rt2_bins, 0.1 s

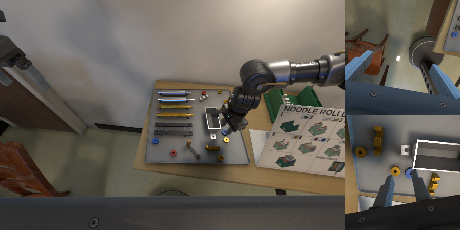R 440 -242 101, 0 -1 -100, 95 32 0, 33. L 420 400 396, 0 0 -100, -17 -98 0, 110. Base. Head 0 56. Camera 122 -1 674, 57 0 -82, -1 -100 0

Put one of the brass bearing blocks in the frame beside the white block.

0 117 138 124 128 128 108 178 128 128 128 128 128 128 0 128 128 128 128 128
